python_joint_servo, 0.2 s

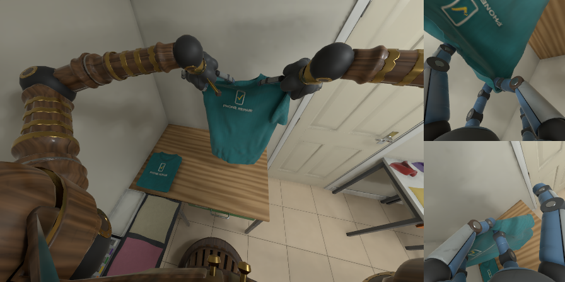R joints 58 111 -82 127 59 -71 -97, 743 -200 1568, 79 -1 -61, -61 1 -79, 0, tips 0 -10 182, 115 0 177, 0 7 182, -116 0 177. L joints 49 96 -75 126 53 -87 76, 748 154 1567, 79 -1 -61, -61 1 -79, 0, tips 0 10 178, 116 0 177, 8 -8 180, -116 0 177. Torso joints 634. Base. Head 11 49. Camera 113 14 1876, 64 12 -76, 18 -98 0
right.servo_j([1.008, 1.933, -1.434, 2.224, 1.026, -1.232, -1.688])
right.gripper.move(0.000)
right.move_thumb(0.000, -0.010, 0.182)
right.move_index(0.115, 0.000, 0.177)
right.move_middle(0.000, 0.007, 0.182)
right.move_ring(-0.116, 0.000, 0.177)
left.servo_j([0.848, 1.674, -1.300, 2.197, 0.925, -1.512, 1.326])
left.gripper.move(0.000)
left.move_thumb(0.000, 0.010, 0.178)
left.move_index(0.116, 0.000, 0.177)
left.move_middle(0.008, -0.008, 0.180)
left.move_ring(-0.116, 0.000, 0.177)
torso.move(0.634)
base.move(0.000, 0.000, 0.000)
head.move(0.184, 0.855)

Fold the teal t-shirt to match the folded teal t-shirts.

right.servo_j([0.996, 1.928, -1.446, 2.204, 1.024, -1.225, -1.698])
right.gripper.move(0.001)
right.move_thumb(0.000, 0.015, 0.166)
right.move_middle(0.000, -0.028, 0.160)
right.move_ring(-0.115, 0.000, 0.177)
left.servo_j([0.841, 1.670, -1.309, 2.176, 0.921, -1.503, 1.315])
left.move_thumb(0.000, -0.008, 0.167)
left.move_index(0.116, 0.000, 0.176)
left.move_middle(0.000, 0.021, 0.159)
base.move(-0.001, 0.000, 0.000)
